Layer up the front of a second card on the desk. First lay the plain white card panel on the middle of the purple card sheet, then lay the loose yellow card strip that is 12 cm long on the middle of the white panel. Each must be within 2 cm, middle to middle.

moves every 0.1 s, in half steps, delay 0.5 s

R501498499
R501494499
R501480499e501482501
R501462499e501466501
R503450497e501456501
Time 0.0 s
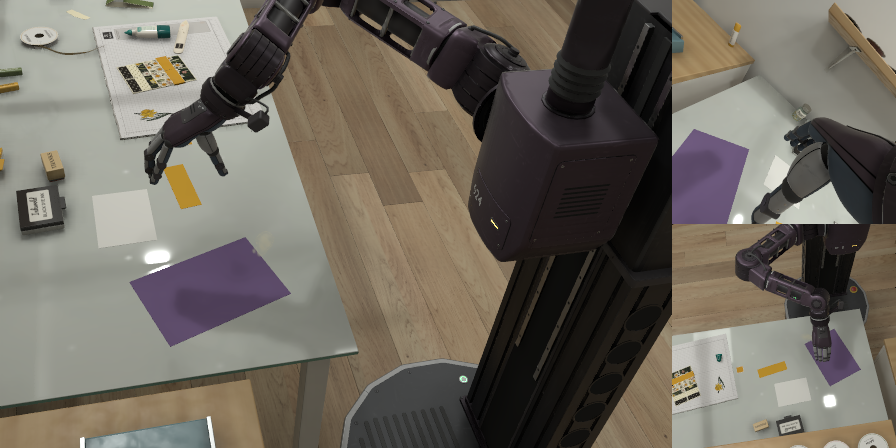C542 R461677466500600500403500475081t513490603i518589604m503590605r489590602l476588586e508627535

R503452497e501458501
R501458499e501460501
R503472500e499466501
Re499480501
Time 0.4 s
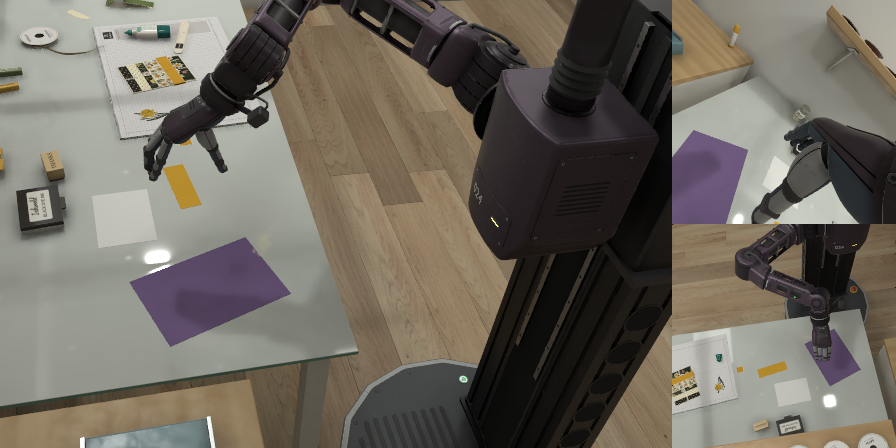C542 R461673466501600500403500475081t513490603i518589604m503590605r489590602l476588586e508624535

hold
R501500499
hold
hold
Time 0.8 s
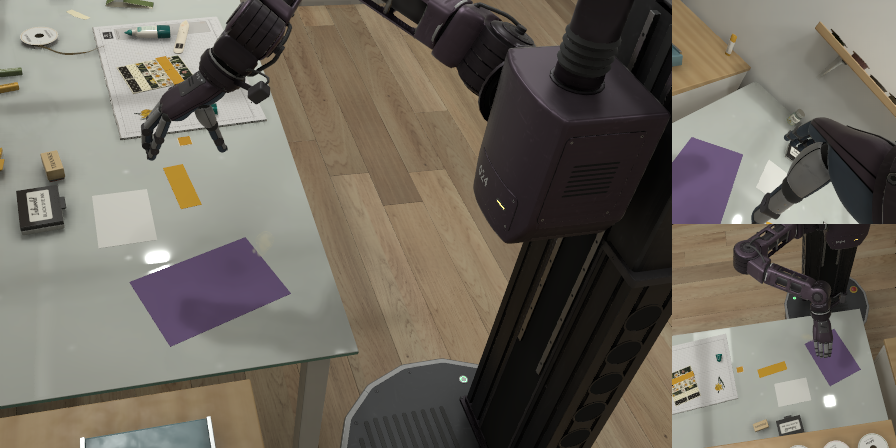C542 R461665466501600500403501475081t513490603i518589604m503590605r489590602l476588586e508616535

hold
Rt509506502i500504498m500502500
Rt536527499i501513494m500509498r500505498l500501499
Rt550553486i503524485m500518495r499510496l497505497
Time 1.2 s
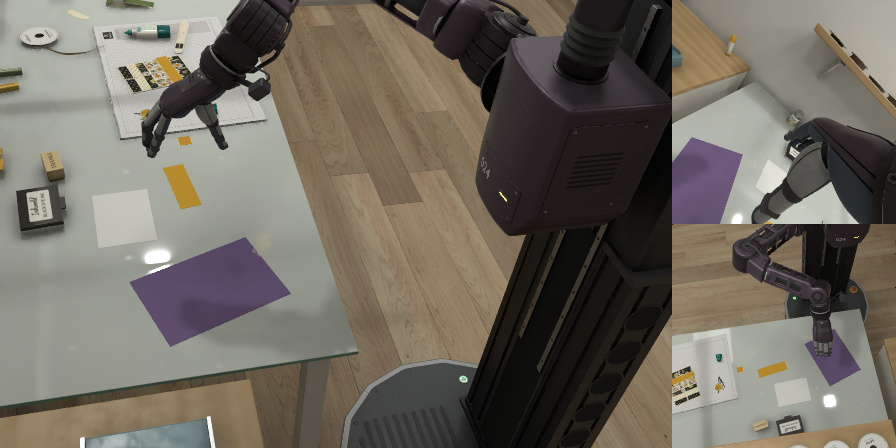C542 R461665466501600500403501475081t513490603i518589604m503590605r489590602l476588586e508615535

Rt538571469i504526481m500528488r497523488l493510492
Rt500573460i504519483m500525486r496525484l492512490
Rt485547472m500517489r497516489l493511489
Rm501510491r499507493
Rt491507497r500504496
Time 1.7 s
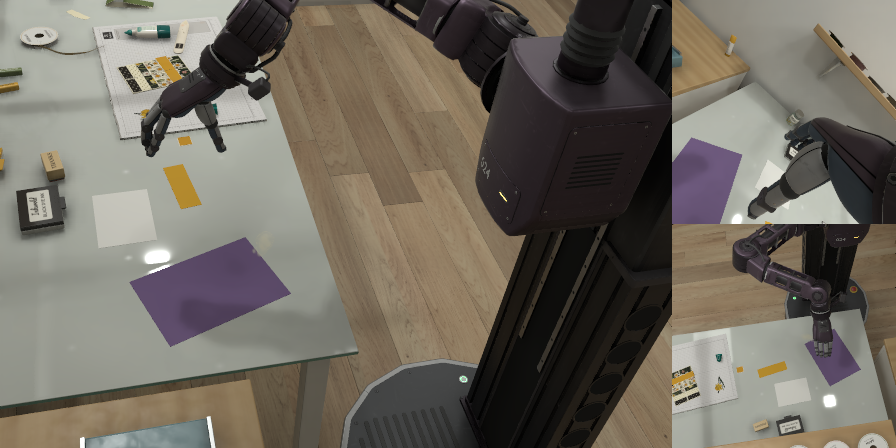C542 R461664466501600500403500475079t537504605i518596601m503596604r489593601l476588586e508615535

Rt494503499m500503497r500503496l499502497
R503500497499502499500t496502500
R508508491493504493500t498501499
R516516482481510485500t499501499r500499500
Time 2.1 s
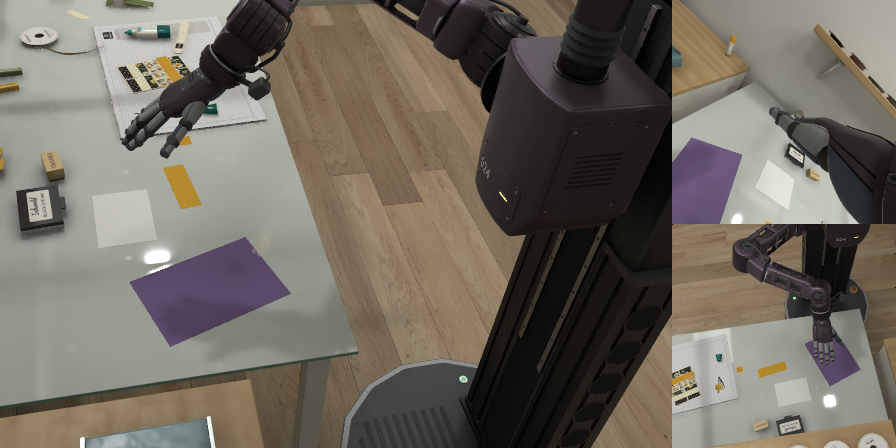C542 R461664466501600500403500475027t554582565i522617585m503625590r486618586l468600576e508615535

R524526473469518474500r500499500
R534532466459526465500r499503496
R541534459450534454500
R545532454441544443500
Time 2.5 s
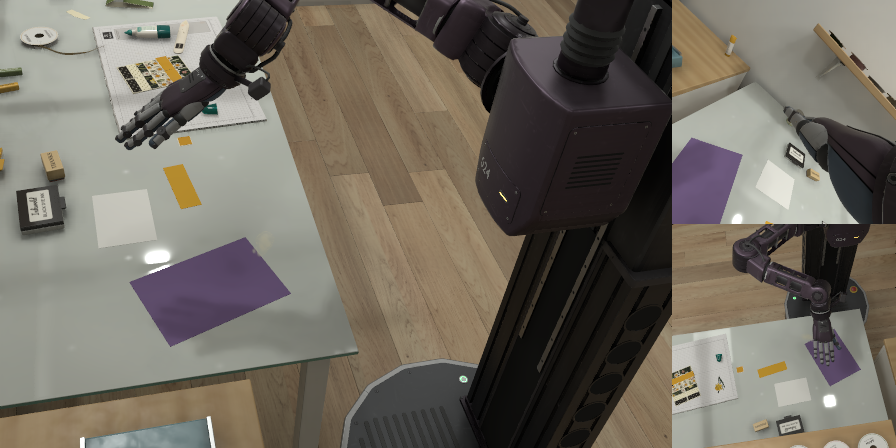C542 R462665465501600499403501476025t547587563i522618585m503629585r486620585l467601574e508615535

R543528453435554432500e505560518
R540520453431564421500e509566522
R532512459430574408500e515568522
R520504469430582395500e521566525
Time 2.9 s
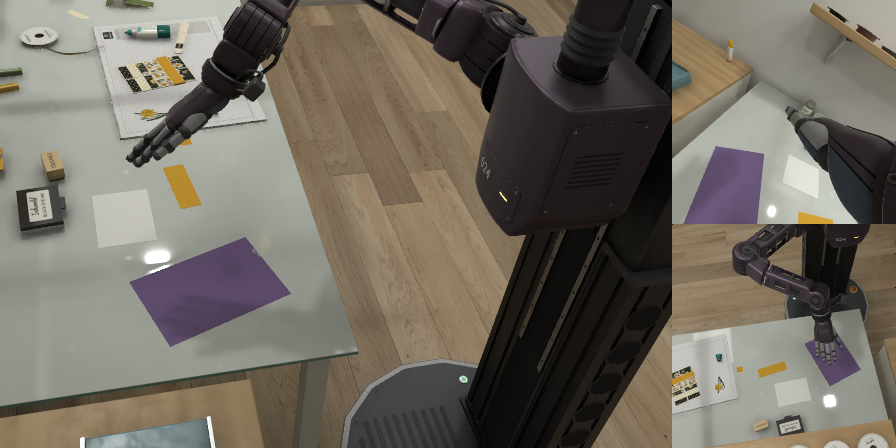C542 R468670459519595474402517488024t547587563i522618585m503629586r486618587l467601574e508621537

R504502484430590384500e528564529
R483502504431596374500e535560532
R467510524433600368500e541560532
R454522544435600361500e545554533
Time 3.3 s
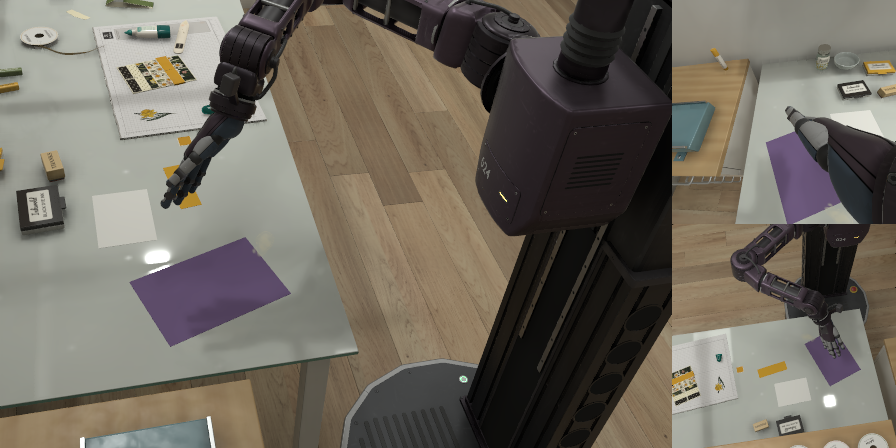C542 R476674448537554425422562507024t547587563i522618585m503629586r485619585l467601574e509633540

R449536564434600358500e550544535
R448552583434600358500e552536535
R455568600433600360500e554528533
R465580609433598368500e552520532
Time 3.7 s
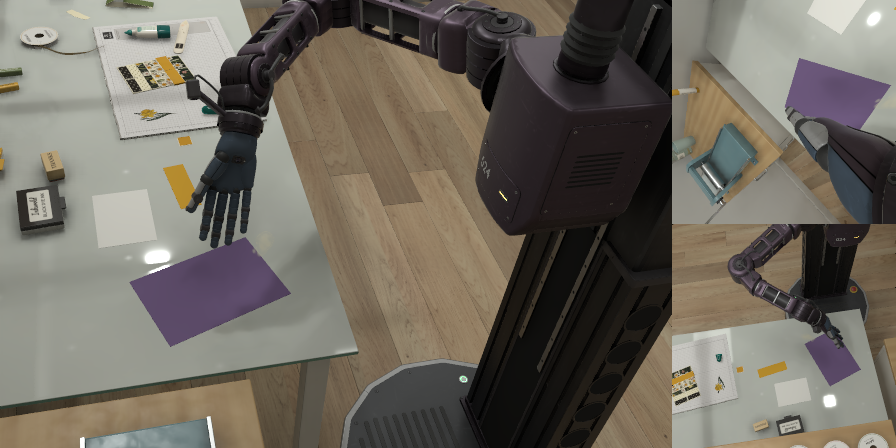C542 R474673445493491401498600491024t547587563i522618585m503629586r485619585l467601574e516646546

R479586614434596377500
R492586615436596387500
R505584613439594398500
R516580607444590410500e539494522
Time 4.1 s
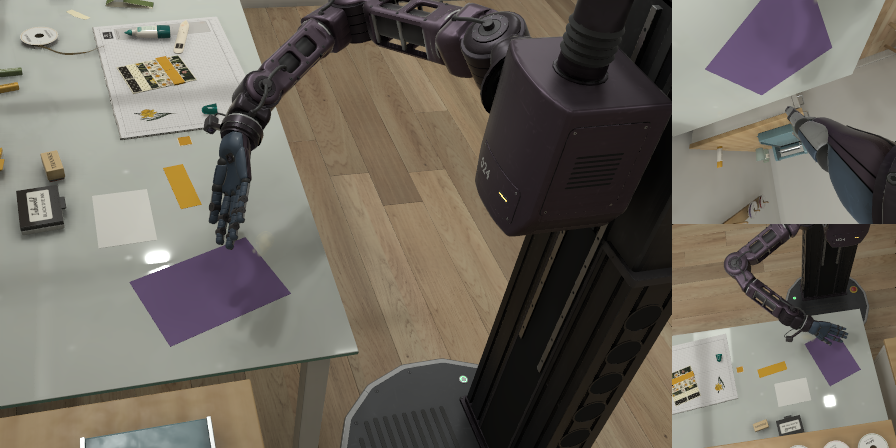C542 R461682461420499440552548429024t547587563i522618585m503629586r485619585l467601574e526654553

R524574601450586421500
R527562589456580435500
R530552577462572446500
R530542565468564455500
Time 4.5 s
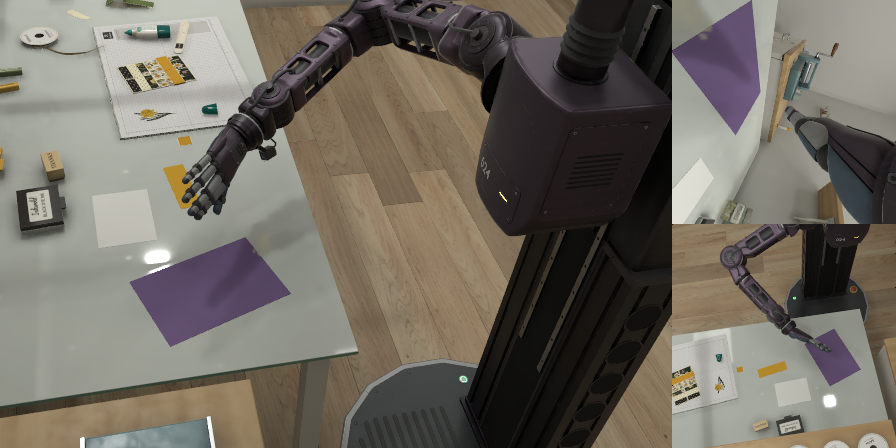C542 R457701487419558487499477403024t547587563i522618585m503629586r485619585l467601574e536656559

R526532551477552466500
R520524537485540475500
R514516523489526485500
R508508512494514492500
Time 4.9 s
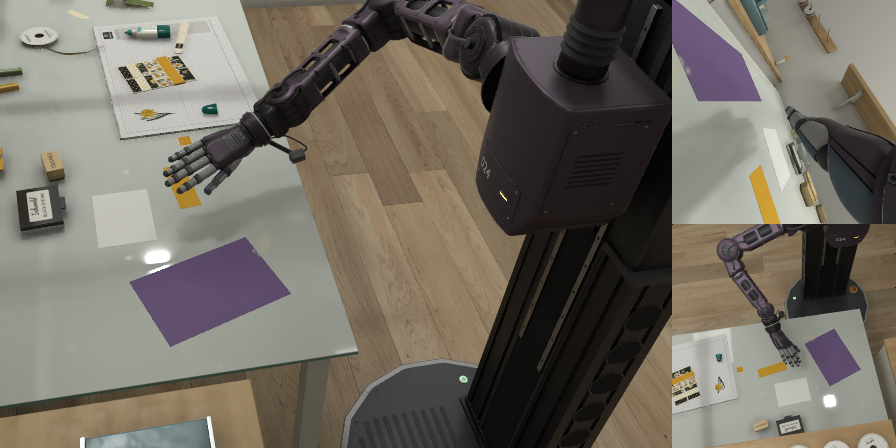C542 R463717507457590499431466436024t547587563i522618585m503629586r485619585l467601574e542653562

hold
hold
hold
hold
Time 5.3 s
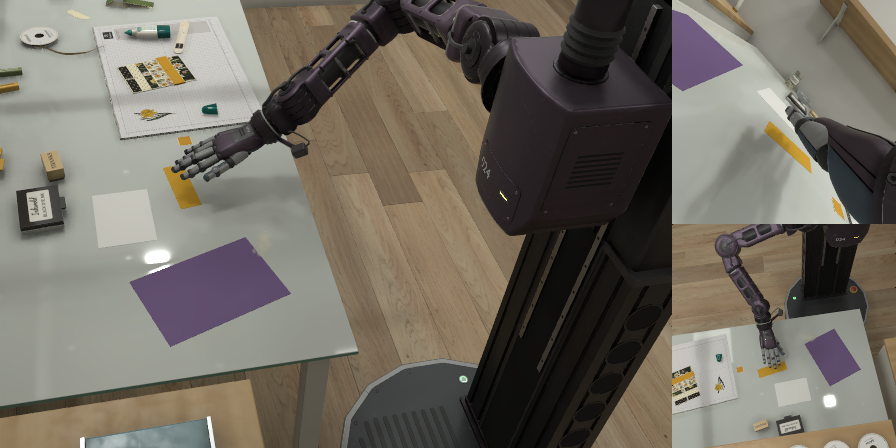C542 R468723518478597495408477469024t547587563i522618585m503629586r485619585l467601574e544651564

hold
R501498496
hold
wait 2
R503510497
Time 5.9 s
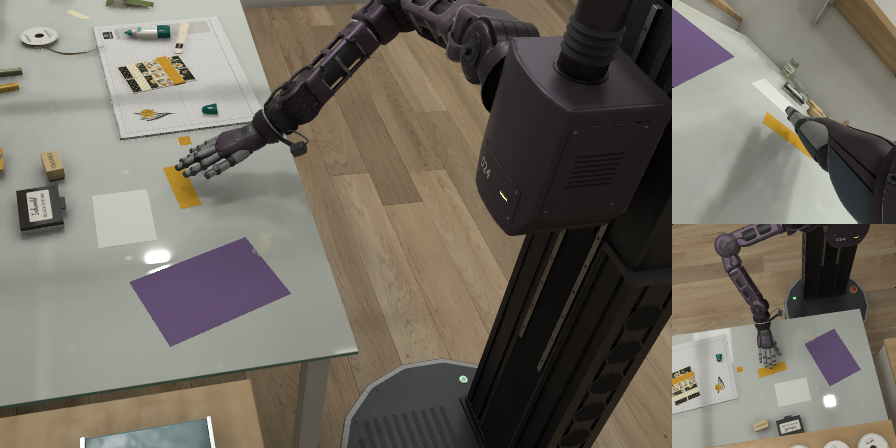C542 R469724519480598494406479473024t547587563i522618585m503629586r485619585l467601574e544651564

R503524497
R503536497
R503542497
R503534497
R504522498500498500500
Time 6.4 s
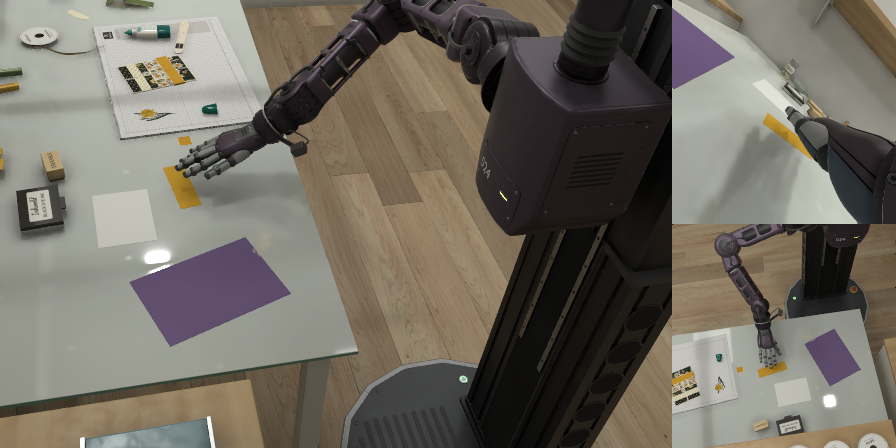C542 R469725518480598494406479473024t547587563i522618585m503629586r485619585l467601574e544651564

R515510498500496500500
R535508497500496500500i500502497r500502497
R561506496500492500500m501500500
R579506494500490500500i500501497r501501497
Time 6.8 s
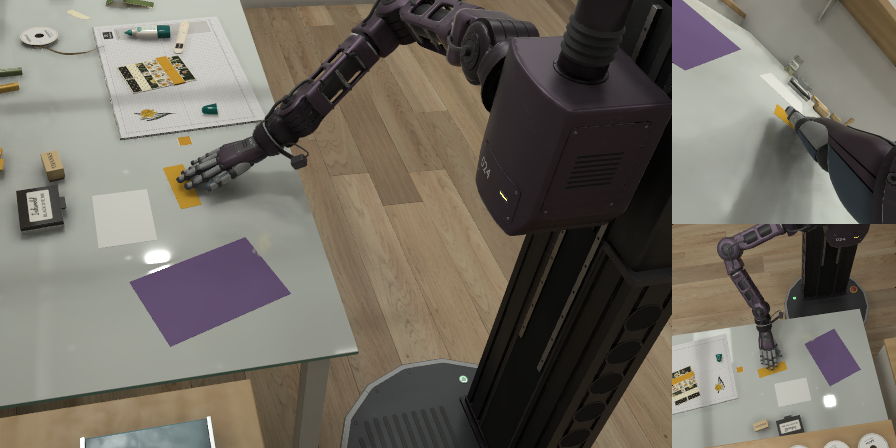C542 R470732518480598494406479473024t547587563i522618585m503629586r485619585l467601574e544658562

R585504491500488500500
R580504487500488500500i501501497r501501497
R576504483500488500500i501501497m500499501r500501497
R571504476500488500500i501501497r500501497
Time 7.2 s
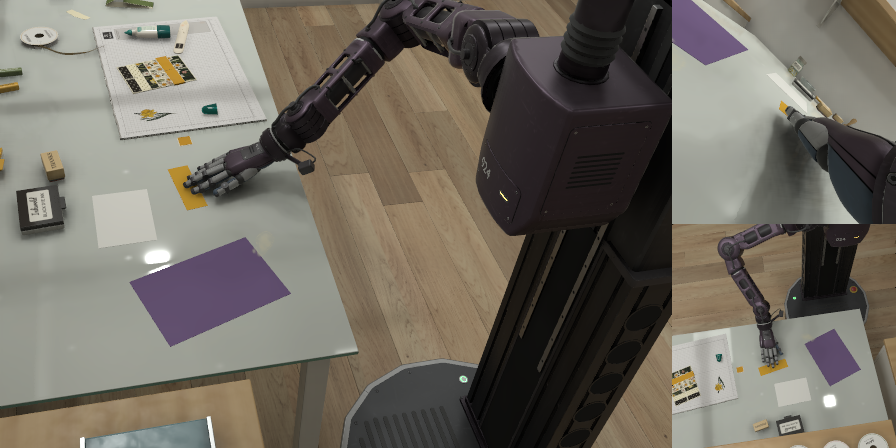C542 R476733518478597493407477470025t547587563i522620582m503630584r485621583l467601574e548657563

R568502470500488500500i501501497m500498502r500501497
R565502462499488499500i501500497m500497503r500501497
R566502455500488497500i501501496r500501496
R566502449501488499500i500499498
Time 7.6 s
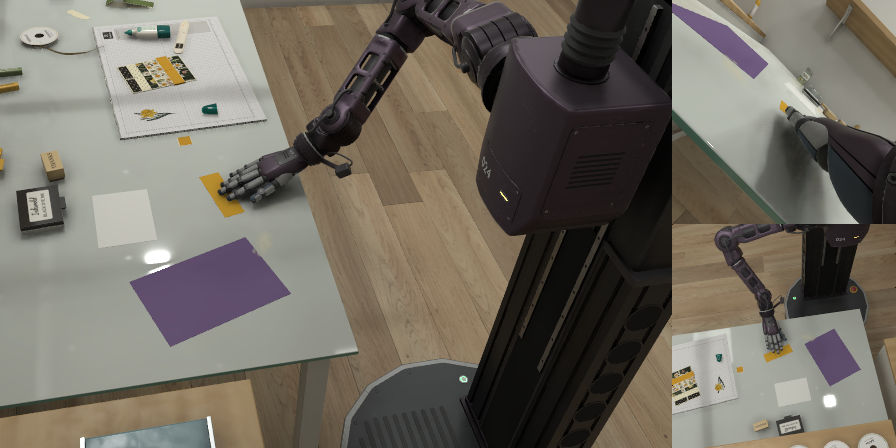C542 R491734515477597491410475463026t547587563i522620582m504630584r485622582l467601574e554653566

R568502446500486500500i499500500m501497503r500501500l500502498
R568502443500486500500i500502500r500501501
R568502443500486500500i500501500m502497504r500498503
R564502448499488499500i500499502m502497504
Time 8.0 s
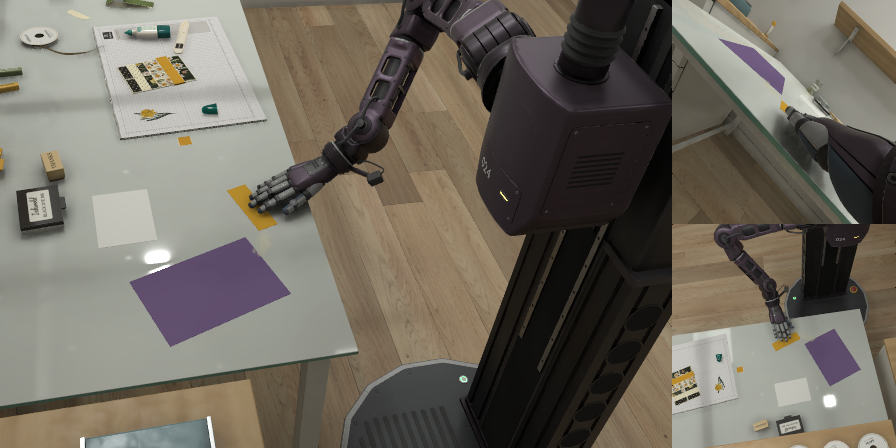C542 R505734508478597488414475456026t547587563i523621580m503630584r485622581l467602574e558652567

R551502460499490499500r500499501l500500499
R534502472501492499500m502496504
R516502485501496499500m502496505
Rl500500499
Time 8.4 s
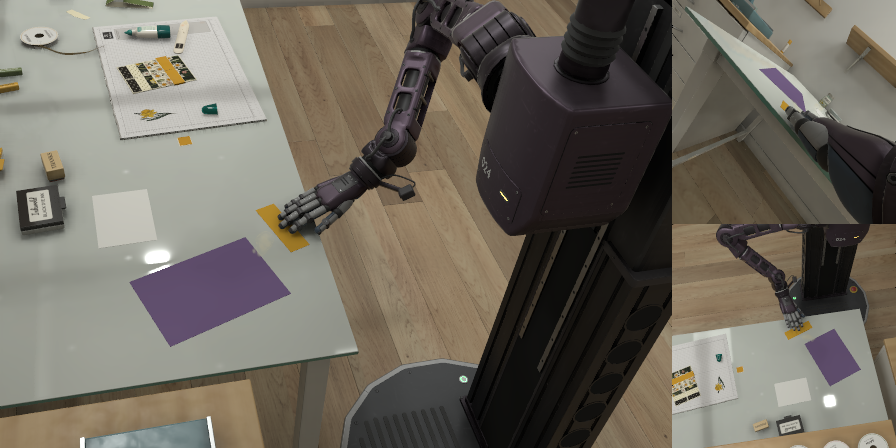C542 R518734497478597487418474449027t547587563i523622579m503630584r485623581l467603572e564658566

Rl500500499
R499502499
Rl499503497
R500502500501498499500m501496504
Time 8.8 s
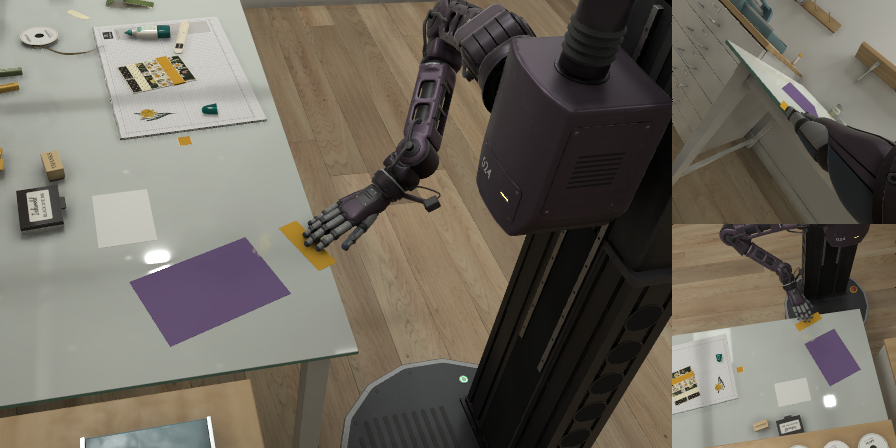C542 R526734491478596485421473445026t547587563i523621581m504630584r485622581l467602574e568661565

R506500503
R510500504501496499500m501496505
R513498507500494497500m500495505l500500499
R507492507m500496505
R500484503501498499500m500497503
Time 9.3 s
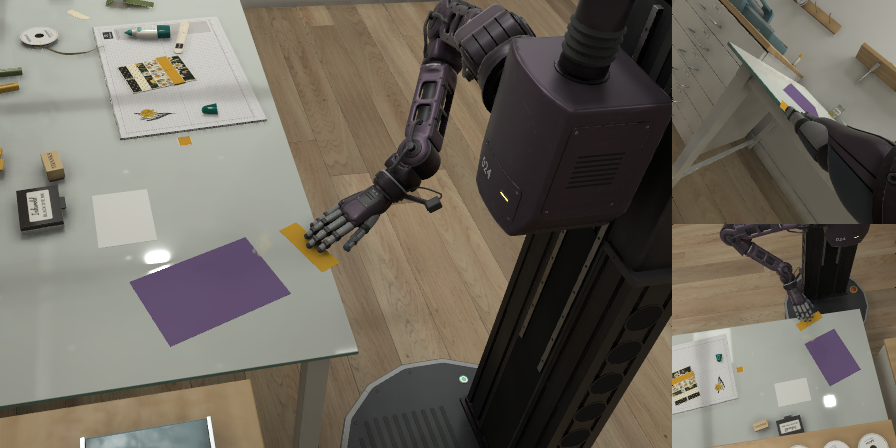C542 R526734491478596485421473445026t547587563i523621581m504630585r485622581l467601574e568661565

R477478501m500497503l500500499
R446472505m499500499l500500499
R420474508m499503497l499502497
R404478507500502500500m499503496l499503496
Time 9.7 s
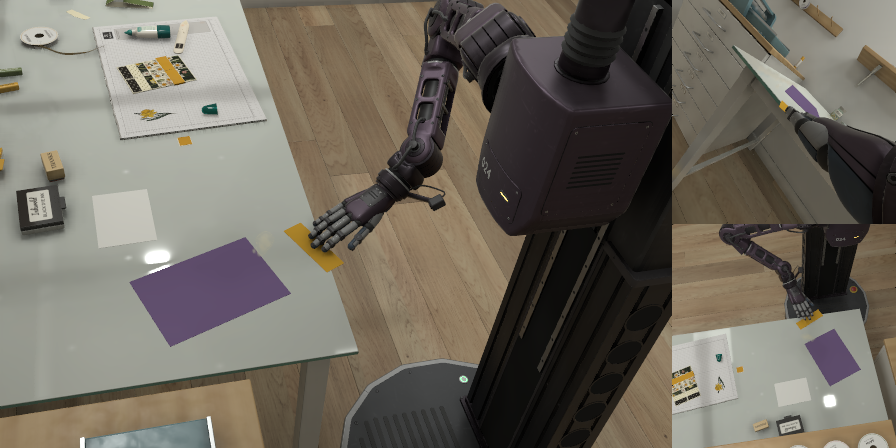C542 R529733492479596484423474442025t547587563i523621581m504628587r485622582l467602574e567658567

R397484506500506500500m500502498
R393490505501510499500
R392496502501510499500l500502497
R394498500501512499500
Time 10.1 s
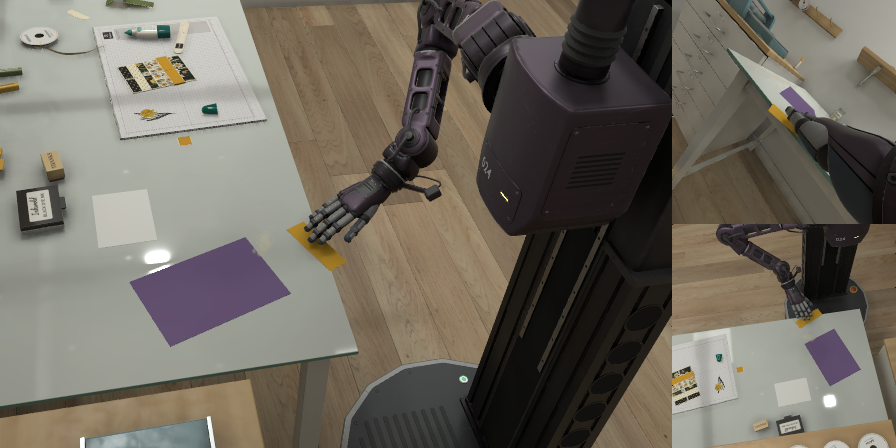C542 R522729493479597484423474442024t547587563i523621581m504626589r485622582l467600576e560653567

R394498500501512499500
R391498500501512499500
R391498500501512499500
R391498503501512499500
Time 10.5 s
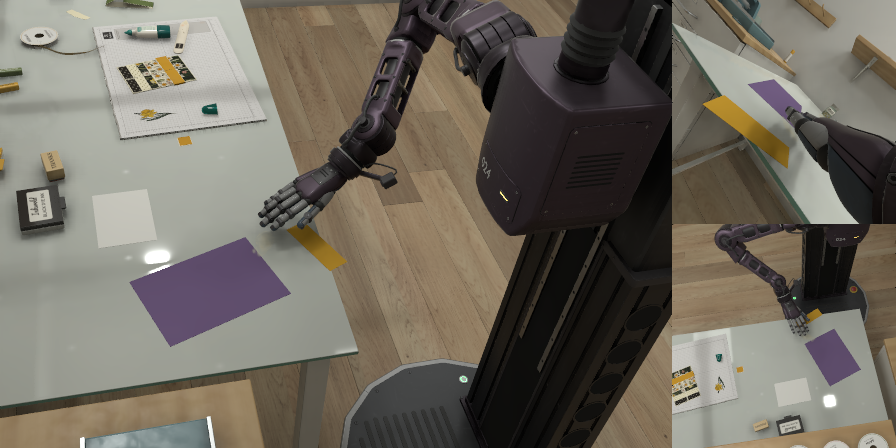C542 R501727495480597486420475445025t547587563i523621581m504629586r485622582l467601574e552655565

R392496502501512499500
R392496502501512499500
R402496500501510499500
R424496500501508499500
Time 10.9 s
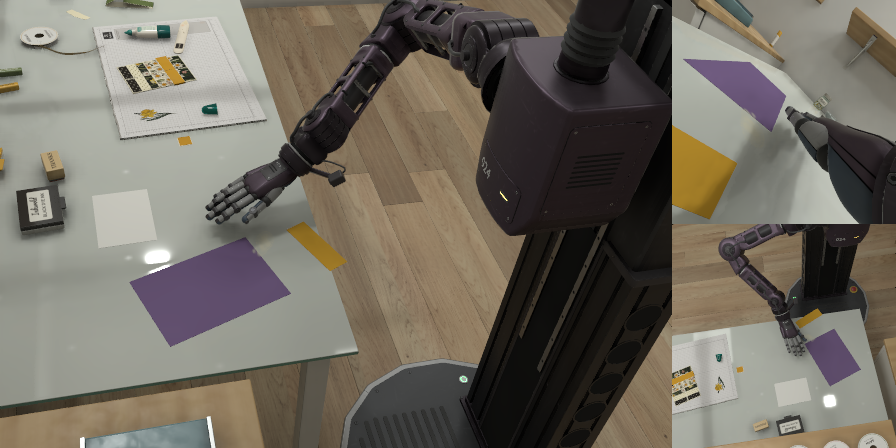C542 R479727496480597488416477451025t547587563i523621581m504629586r485622582l467601574e543662560

R453498501501506501500
R480498501
hold
hold
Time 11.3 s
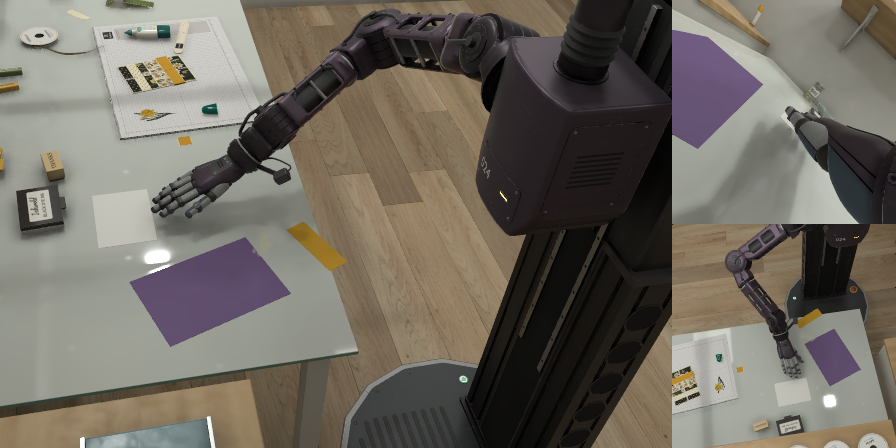C542 R456727497481598491412479458025t547587563i523621581m504629586r485622582l467601574e531667551

hold
hold
hold
hold
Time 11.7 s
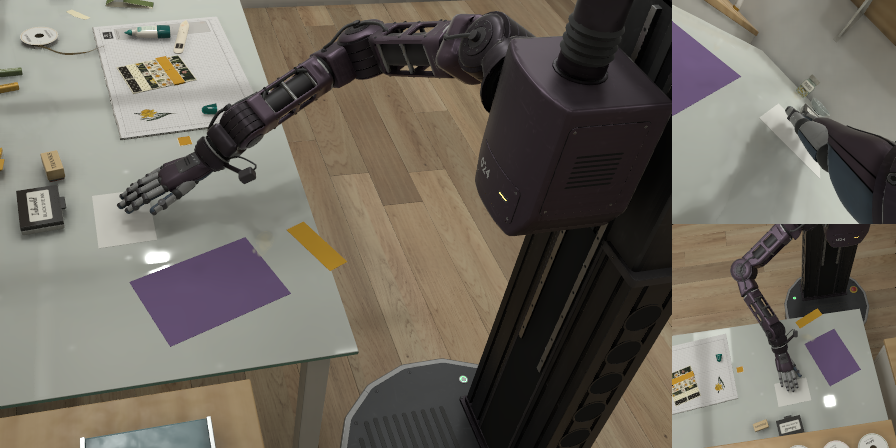C542 R448726497481598492410479461025t547587563i523621581m504629586r485622582l467601574e528668548

R503500500
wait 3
R500510500
R500522500
R501532499
R503532500
R507522501500500500500
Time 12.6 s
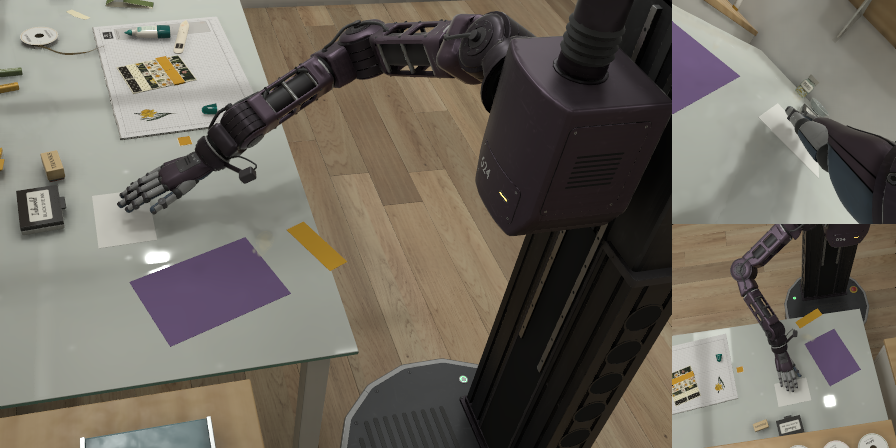C542 R448726497481598492410479461025t547587563i523621581m504629586r485622582l467601574e528668548

R514512505
R540504515m500500499
R565502527
R585502537m500498502
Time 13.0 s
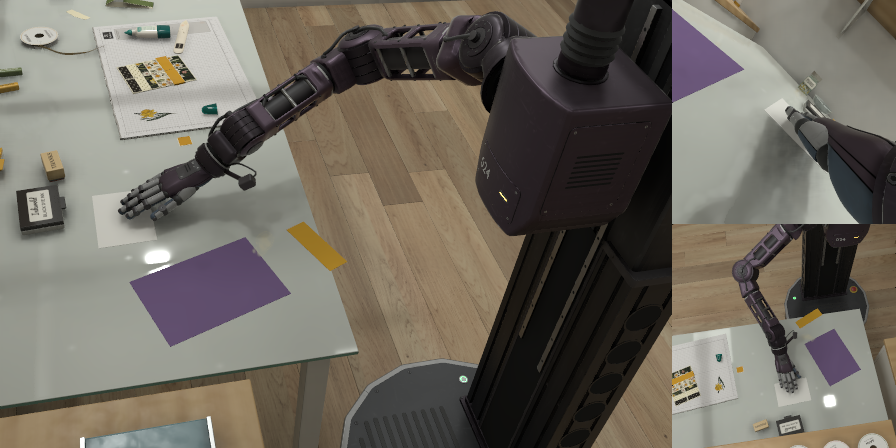C542 R448732497481598492410479461025t547587563i523621581m504629586r485622582l467601574e528670546

R592502541i500499501e560466553
R595502541500500500500r500499501
R594502540
R592502538499500501500m500498503
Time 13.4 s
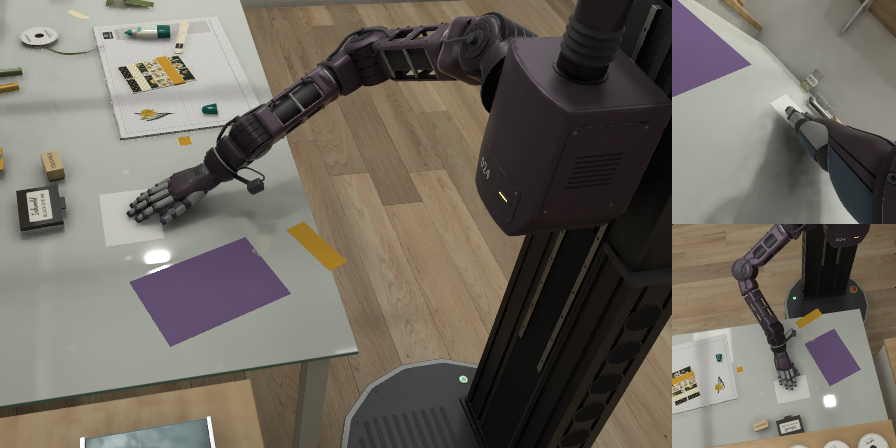C542 R455733501480598492410479461026t547587563i523621581m504631583r485622581l467601574e534670551

R592502538i500499501
R592504536m500497504
R590504529500500500500i500499501r500499501
R593504529499500501500i500499502
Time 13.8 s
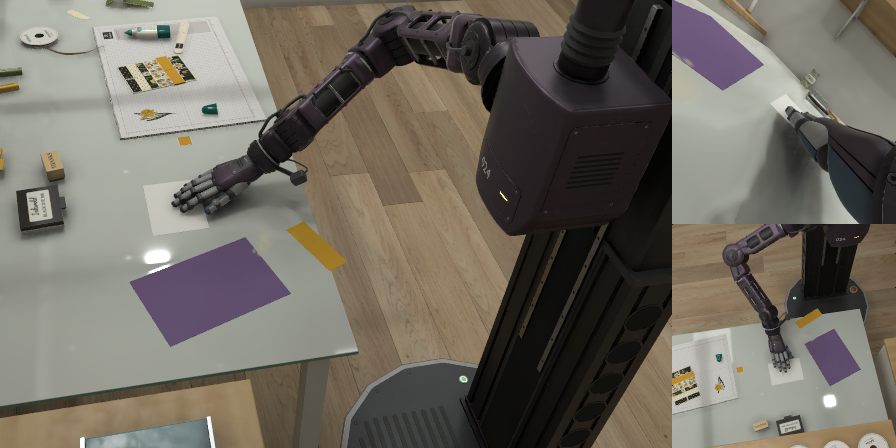C542 R473734509480597491410478461026t547587563i523621581m504630583r485622581l467601574e547663561

R596504528m500496504
R595504527501500501500m500496504
R593504526r500499502
R572504520i499498502m500496504
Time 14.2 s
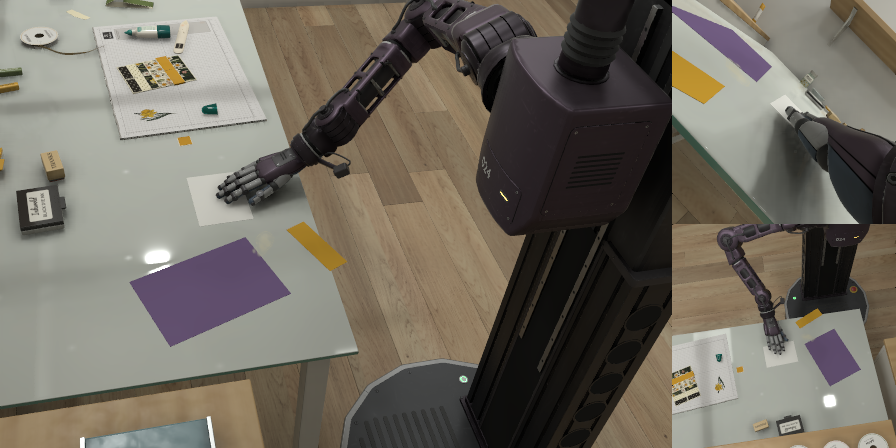C542 R492734516478597490411476462026t547587563i523620581m504630584r485622581l467601574e562658566

R550504513r501499501e574508478
R527504506i500498502m500496504r501500500e554514479
R513504501500500500500i501500500m500496505e526508489
Rm500496505e501502499
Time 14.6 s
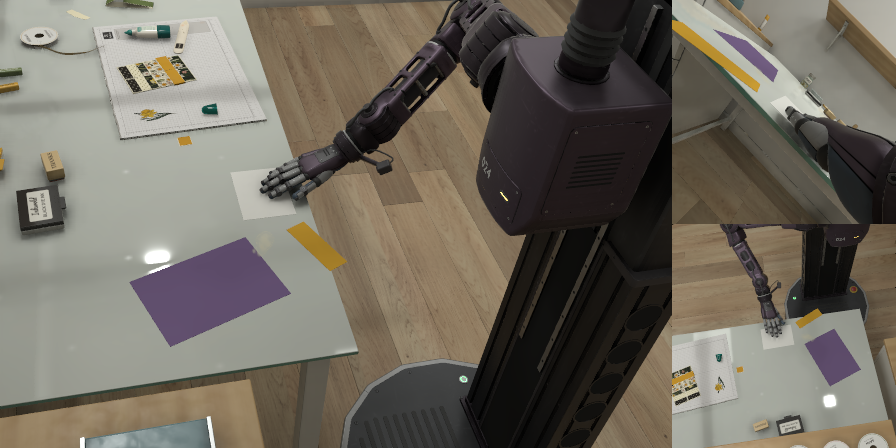C542 R511734521476597490411474462025t547587563i523620582m504629585r485622582l467602574e584657566

R499504499500500497500
R499502499i500500499r500499500l500500499
Rr499499500
R501502499i500499500r499500500
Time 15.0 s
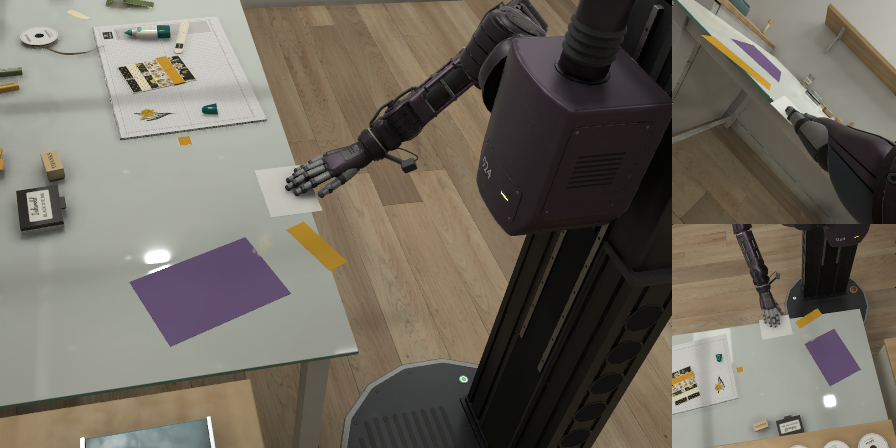C542 R518734523475596490412473462025t547587563i522620582m503629585r486622582l467602573e596659562

R506502500i500500501m500495505r499499501l500500499e512506492
R510502501r500500501l499503497e526512486
R516502504m501495506e533514482
R516498504i500500499m501495506e536514479
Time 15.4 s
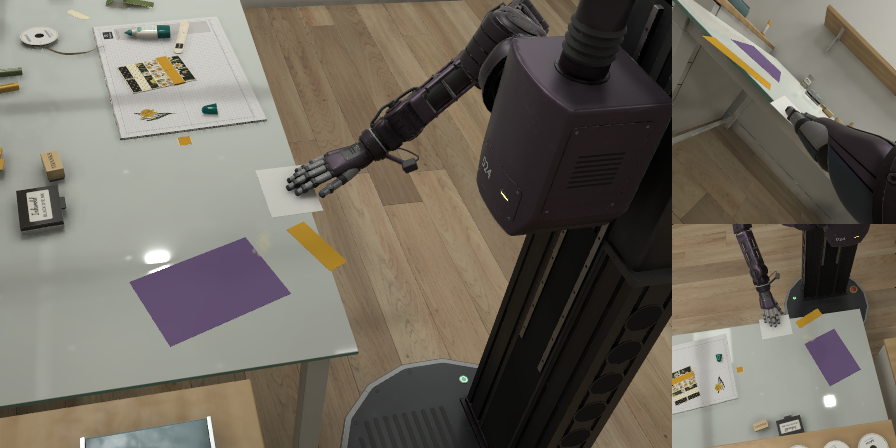C542 R518734523475596489412473462025t547587563i523621581m503629585r486621582l467601575e596658562

R510490504501502499500i500499500e538516473
R504482498500500500500m500496505l500500499e536516473
R503482497496498507500m500496504e527510479
R503486500493498513500m500500499e527510479
